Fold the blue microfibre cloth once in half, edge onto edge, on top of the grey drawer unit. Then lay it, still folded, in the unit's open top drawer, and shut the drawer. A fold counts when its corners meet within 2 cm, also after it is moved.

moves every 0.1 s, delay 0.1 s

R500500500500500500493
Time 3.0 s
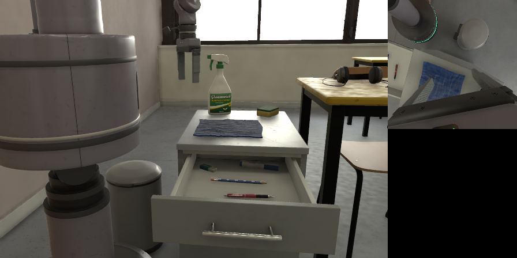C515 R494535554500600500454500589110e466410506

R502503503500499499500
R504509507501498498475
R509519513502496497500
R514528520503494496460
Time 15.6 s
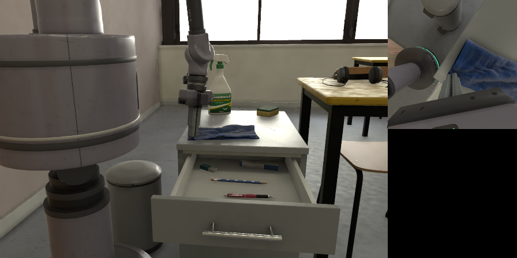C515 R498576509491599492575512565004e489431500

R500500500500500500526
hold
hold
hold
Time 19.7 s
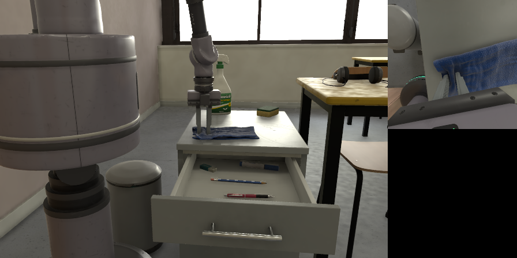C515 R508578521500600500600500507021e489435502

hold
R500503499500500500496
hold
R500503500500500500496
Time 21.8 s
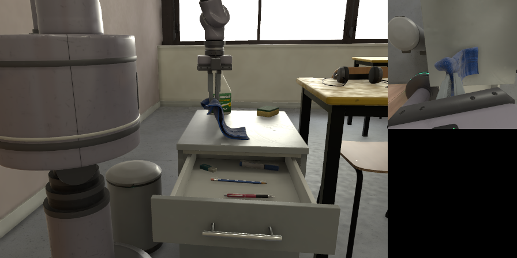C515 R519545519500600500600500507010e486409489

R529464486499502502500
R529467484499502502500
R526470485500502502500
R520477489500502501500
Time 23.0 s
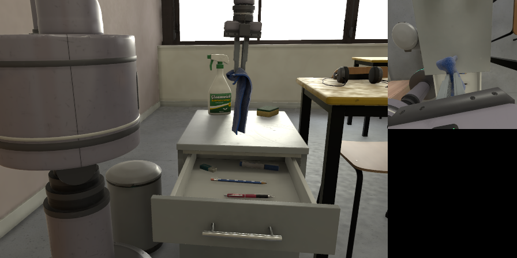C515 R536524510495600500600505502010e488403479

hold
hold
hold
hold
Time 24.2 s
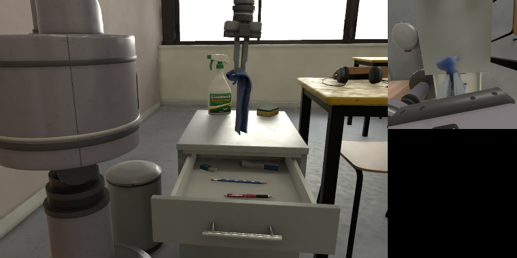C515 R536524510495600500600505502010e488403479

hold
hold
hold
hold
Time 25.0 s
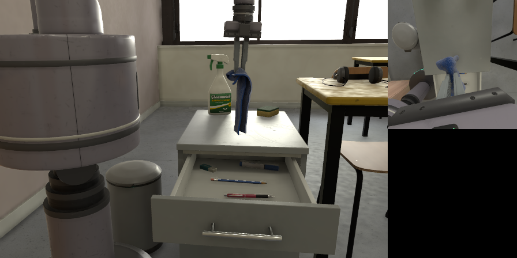C515 R536524510495600500600505502010e488403479

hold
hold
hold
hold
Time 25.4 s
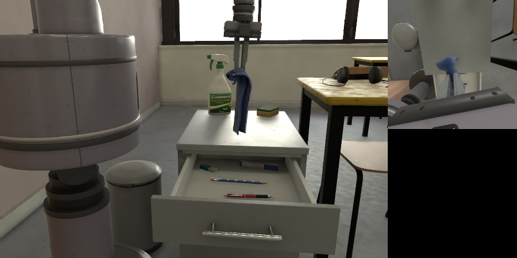C515 R536524510495600500600505502010e488403479

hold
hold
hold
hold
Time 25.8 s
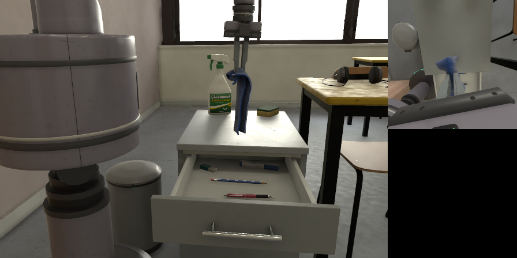C515 R536524510495600500600505502010e488403479

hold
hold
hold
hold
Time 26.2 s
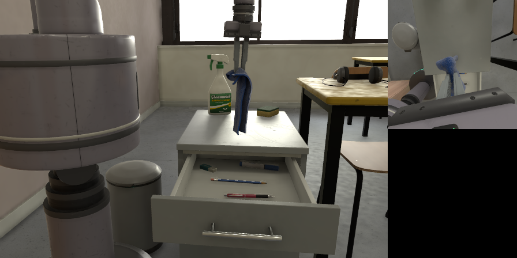C515 R536524510495600500600505502010e488403479

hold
R503500495500501499500
R507501489500502499500
R512502481500503499500
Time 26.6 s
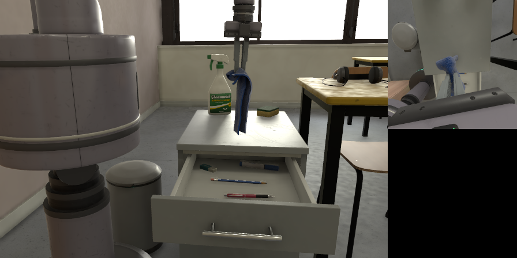C515 R537524509496600500600504501010e489403477

R517502474500503498500
R522502467499504496500
R525502462499505496500
R526503461499505496500
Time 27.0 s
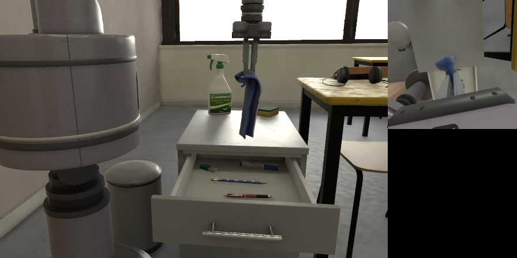C515 R544525499499600500600501497010e491403473

R527503461499505496500
R527504461499504496500
R527505462499504496500
R528506464499503496500
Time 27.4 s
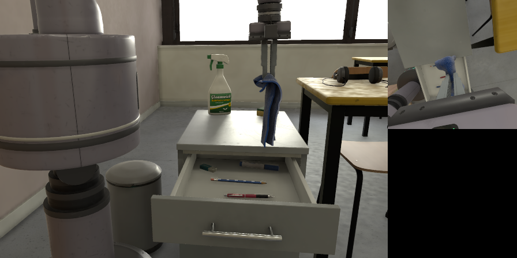C515 R557526479505600499599495489010e498405462

R528507466499502496500
R528508468499501496500
R529509469
R529511470499500497500
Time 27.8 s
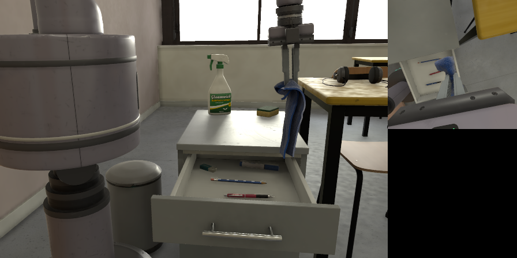C515 R567529466509600499599491487010e502409456

R528512471500500496500
R525514476
R522518482499500498500
R517524490
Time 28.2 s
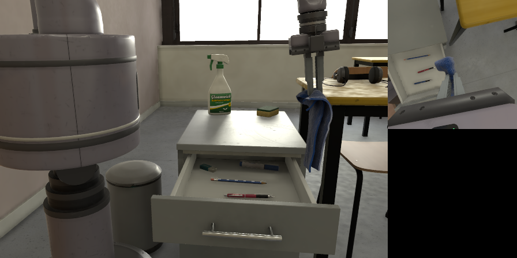C515 R579534454512599499598488487010e508418449

R511527495
R505529498
R500530501
R497528502
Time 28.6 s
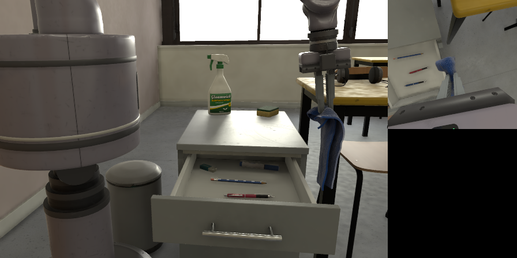C515 R584546451512599498598487487010e512429448

R495524501
R496517500500500499500
R498510501
R499505501
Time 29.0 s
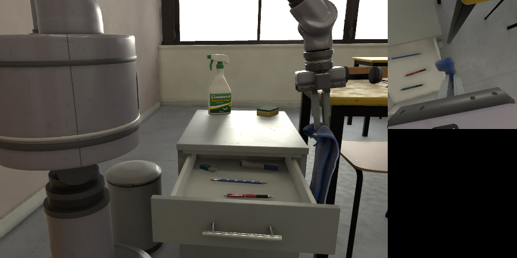C515 R582556451513599498598487487010e514436448

hold
hold
hold
hold
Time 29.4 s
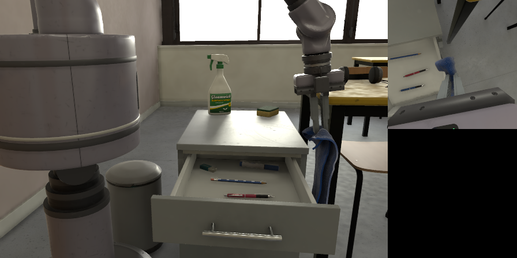C515 R582557451514599498598486487010e514436448

hold
hold
hold
hold
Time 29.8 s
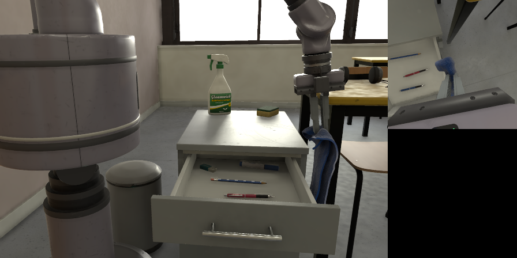C515 R582557451514599498598486487010e514436448

hold
hold
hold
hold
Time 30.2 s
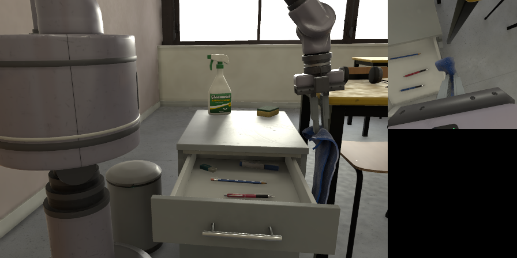C515 R582557451514599498598486487010e514436448

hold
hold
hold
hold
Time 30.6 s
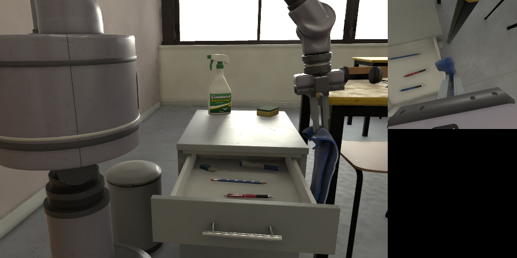C515 R582557451514599498598486487010e514436448

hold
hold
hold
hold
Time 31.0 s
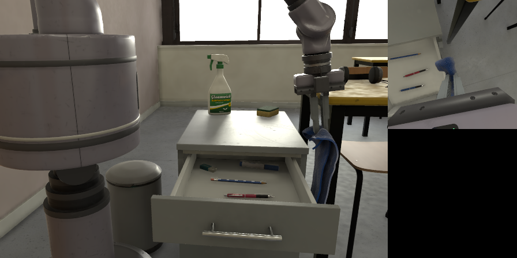C515 R582557451514599498598486487010e514436448

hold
R494502500
R486506501501500502500
R475510503501500504500
R467514505501500505500
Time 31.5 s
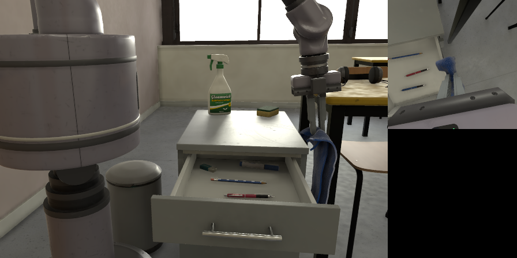C515 R578559452512599499598488487010e514435449

R463516506501500506500
R461519505501500507500
R462524504501500507500
R464527505501500507500
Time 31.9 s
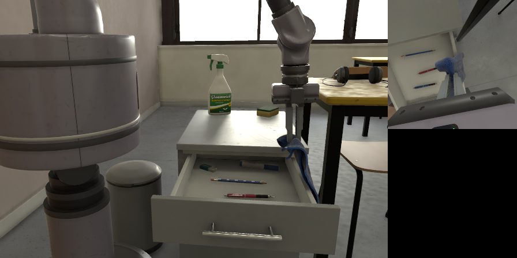C515 R562567454503600500599497487010e514435450

R467529505501500508500
R467531504501500508500
R467531504501500507500
R467530504501500507500
